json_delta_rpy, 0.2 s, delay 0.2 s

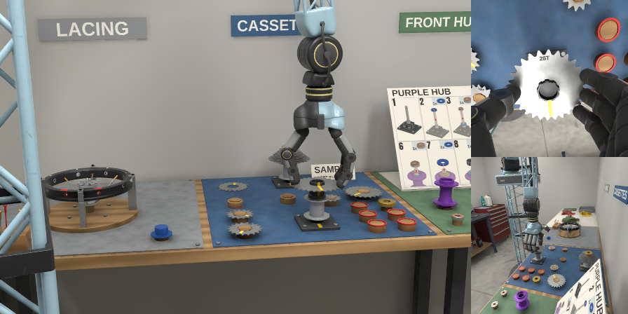R 569 268 119, 1 0 -100, 92 -39 1, 84, tips 0 -53 176, 30 50 178, 0 54 178, -30 49 178. Base. Camera -48 -920 489, 32 92 -24, 94 -33 -2

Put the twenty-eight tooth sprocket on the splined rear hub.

{"arm": {"position": {"x": 0.0, "y": -0.1, "z": -6.9}, "grip": 0.46}}
